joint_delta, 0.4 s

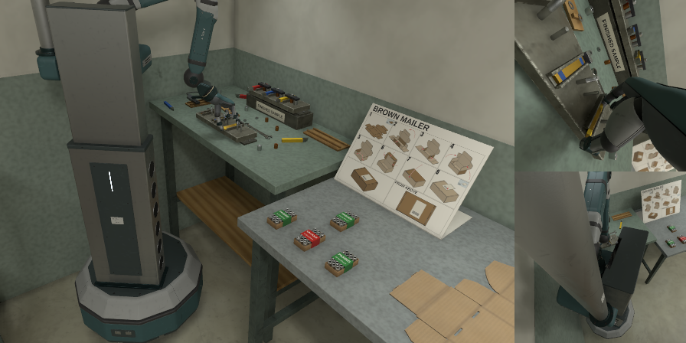R joints 80 60 134 -57 -39, 121 -400 895, -34 -28 -90, 65 -76 0, 43, tips 15 8 124, 15 87 125, 6 45 62. Torso joints 820. Base. Camera -1365 -533 1536, 87 1 -50, 3 -100 4

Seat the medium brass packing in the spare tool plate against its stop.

R502482510509499485t501514500i501486500m500500500 B500500500
